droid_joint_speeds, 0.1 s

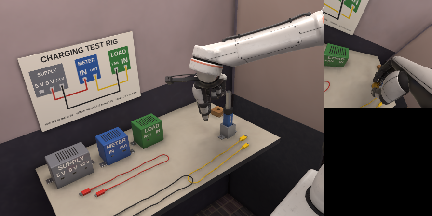R joints -32 -9 116 -69 88 66, 493 92 175, 0 -11 -99, 66 -75 8, 16, tips 22 47 176, 33 84 177, 9 84 178, -14 60 80, -31 59 72. Torso joints 364. Camera -73 775 689, 66 -57 -48, -68 -73 -8

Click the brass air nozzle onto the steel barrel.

[0.36, -0.29, 0.06, -0.13, -0.08, -0.41, 0.99, 0.000, 0.000, 0.000, 0.000, 0.000, 0.000, 0.000, 0.000, 0.000, 0.000, 0.000, 0.000, 0.000, 0.000, 0.000, -0.001]
